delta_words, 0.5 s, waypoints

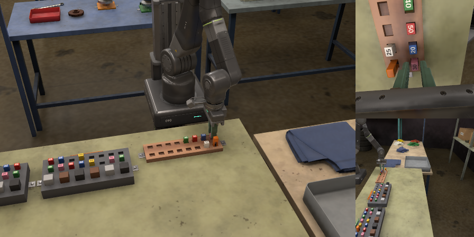R 130 927 1152, 0 100 1, -22 -1 97, 21. Base. Camera 971, 0 60 80, 100 0 0

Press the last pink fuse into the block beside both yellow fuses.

R down 6 tipaway 0 close 21 B500500500
